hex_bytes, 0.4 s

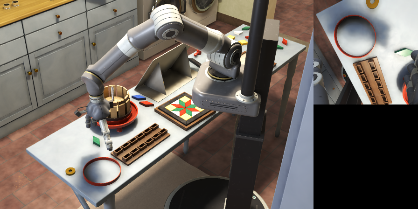R -230 1206 1459, 5 99 -9, -42 10 90, 152, tips 0 -104 170, 30 101 172, 0 101 172, -30 101 171. Base. Camera 2147, 0 58 81, 100 -1 0

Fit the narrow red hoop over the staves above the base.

9305E3BDC6C280980B000800800800800800800800800800800800800800800800
